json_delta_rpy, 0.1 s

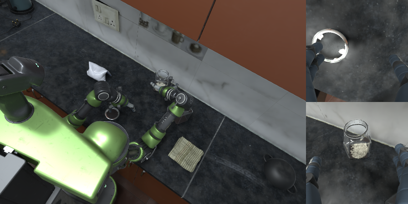R 649 -278 1025, 77 29 -57, 35 -94 0, 126, tips 0 -75 146, 12 74 147, -12 74 147. L 444 -109 928, 20 -4 -98, 34 -93 11, 118, tips 0 68 145, 12 -67 147, -12 -67 147. Camera -123 -361 1942, 56 9 -82, 37 -92 15

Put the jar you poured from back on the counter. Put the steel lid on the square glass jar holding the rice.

{"left": {"position": {"x": -3.2, "y": 9.8, "z": -0.8}, "rotation": {"roll": 0.4, "pitch": 2.2, "yaw": 1.9}}}
